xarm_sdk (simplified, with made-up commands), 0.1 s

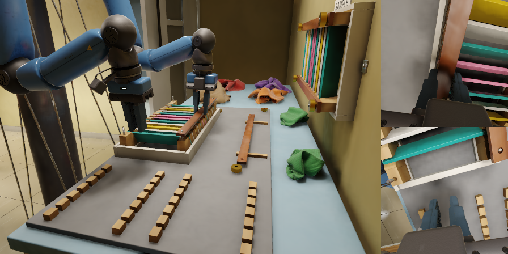R 358 -181 126, 2 14 -99, 100 -9 0, 18. L 458 85 102, -6 0 -100, -100 -1 6, 23. Base. Camera 667 -728 328, -28 90 -32, 96 28 -3
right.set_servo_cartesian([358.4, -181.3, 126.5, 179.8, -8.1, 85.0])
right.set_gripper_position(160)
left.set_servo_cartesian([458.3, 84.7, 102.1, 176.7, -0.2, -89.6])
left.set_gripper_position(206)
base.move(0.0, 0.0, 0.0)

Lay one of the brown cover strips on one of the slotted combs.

right.set_servo_cartesian([358.8, -181.5, 126.3, 179.8, -8.1, 85.0])
left.set_servo_cartesian([458.5, 84.7, 95.8, 176.2, -0.2, -89.6])
left.set_gripper_position(0)
base.move(0.2, 0.0, 0.0)
